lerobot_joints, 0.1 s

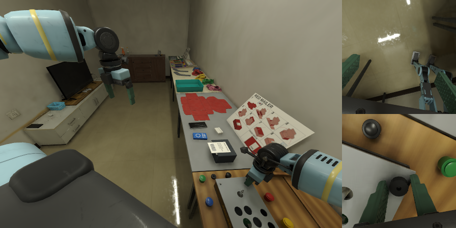R joints 94 29 -105 80 -95 69 -14, 524 -180 69, 0 0 -100, 91 -40 0, 33. L joints -6 125 25 100 122 -85 22, 419 424 413, 0 0 -100, 0 -100 0, 110. Torso joints 488. Base. Camera 129 39 647, 72 37 -59, 45 -89 0
{"right_j1.pos": 94.3, "right_j2.pos": 29.3, "right_j3.pos": -104.7, "right_j4.pos": 79.6, "right_j5.pos": -95.3, "right_j6.pos": 69.0, "right_j7.pos": -13.8, "right_grip.pos": 30, "left_j1.pos": -5.9, "left_j2.pos": 125.2, "left_j3.pos": 25.0, "left_j4.pos": 99.5, "left_j5.pos": 122.2, "left_j6.pos": -85.2, "left_j7.pos": 22.2, "left_grip.pos": 100, "t1.pos": 488.5, "forward.pos": 0.0, "left.pos": 0.0, "turn_left.pos": 0.0}

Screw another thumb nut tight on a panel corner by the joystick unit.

{"right_j1.pos": 94.6, "right_j2.pos": 29.1, "right_j3.pos": -105.4, "right_j4.pos": 79.4, "right_j5.pos": -94.8, "right_j6.pos": 68.7, "right_j7.pos": -41.9, "right_grip.pos": 30, "left_j1.pos": -6.0, "left_j2.pos": 125.2, "left_j3.pos": 25.0, "left_j4.pos": 99.5, "left_j5.pos": 122.2, "left_j6.pos": -85.1, "left_j7.pos": 22.2, "left_grip.pos": 100, "t1.pos": 488.7, "forward.pos": -0.1, "left.pos": 0.0, "turn_left.pos": 0.0}
